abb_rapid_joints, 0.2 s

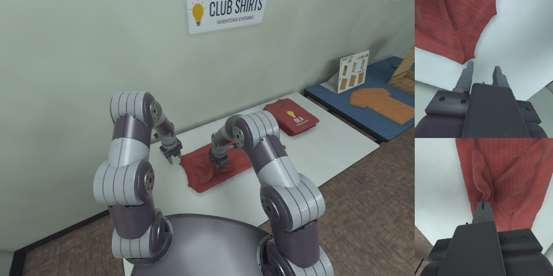R joints -29 39 20 90 0 28 -101, 435 21 125, 3 1 -100, 75 66 3, 2. L joints 9 26 28 99 1 27 -139, 428 248 146, 0 -1 -100, -78 63 0, 44. Torso joints 728. Base. Camera 19 13 840, 64 9 -77, 15 -99 0
T_ROB_R: MoveAbsJ [-29.4,38.9,20.4,90.4,-0.5,28.3,-101.4], vmax, fine, tool0;
T_ROB_R: g_MoveTo 2.2;
T_ROB_L: MoveAbsJ [9.3,26.4,28.2,98.9,1.1,26.7,-139.2], vmax, fine, tool0;
T_ROB_L: g_MoveTo 43.8;
Set_torso [728.0];
Set_base [0.0,0.0,0.0];

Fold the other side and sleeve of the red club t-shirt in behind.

T_ROB_R: MoveAbsJ [-30.6,44.2,18.4,83.7,-0.2,29.4,-102.8], vmax, fine, tool0;
T_ROB_R: g_MoveTo 1.0;
T_ROB_L: MoveAbsJ [12.6,25.8,28.2,99.3,0.0,27.0,-143.3], vmax, fine, tool0;
Set_base [0.0,0.1,0.0];
